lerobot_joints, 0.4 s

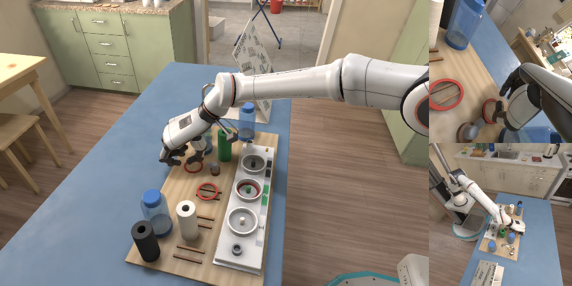R joints 23 43 70 26 48 -89, 803 -215 25, 9 -11 -99, 90 44 3, 3, tips 24 49 155, 26 85 157, 8 61 105, -14 57 94, -31 55 85. Torso joints 366. Base. Camera 543 294 606, 22 -72 -66, -96 -28 -2
{"j1.pos": 23.5, "j2.pos": 43.0, "j3.pos": 70.2, "j4.pos": 25.8, "j5.pos": 47.6, "j6.pos": -88.6, "grip.pos": 2, "thumb_x.pos": 24.1, "thumb_y.pos": 48.6, "thumb_z.pos": 155.0, "index_x.pos": 25.6, "index_y.pos": 85.2, "index_z.pos": 156.6, "middle_x.pos": 8.5, "middle_y.pos": 61.2, "middle_z.pos": 105.2, "ring_x.pos": -13.8, "ring_y.pos": 57.3, "ring_z.pos": 93.8, "little_x.pos": -30.5, "little_y.pos": 55.4, "little_z.pos": 84.6, "t1.pos": 366.4, "forward.pos": 0.0, "left.pos": 0.0, "turn_left.pos": 0.0}

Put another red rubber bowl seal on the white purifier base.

{"j1.pos": 23.5, "j2.pos": 43.5, "j3.pos": 70.9, "j4.pos": 27.0, "j5.pos": 46.5, "j6.pos": -89.7, "grip.pos": 2, "thumb_x.pos": 24.0, "thumb_y.pos": 48.7, "thumb_z.pos": 155.0, "index_x.pos": 25.5, "index_y.pos": 84.8, "index_z.pos": 156.5, "middle_x.pos": 8.3, "middle_y.pos": 61.8, "middle_z.pos": 105.0, "ring_x.pos": -13.8, "ring_y.pos": 57.3, "ring_z.pos": 93.8, "little_x.pos": -30.4, "little_y.pos": 55.5, "little_z.pos": 84.0, "t1.pos": 366.4, "forward.pos": 0.0, "left.pos": 0.0, "turn_left.pos": 0.0}
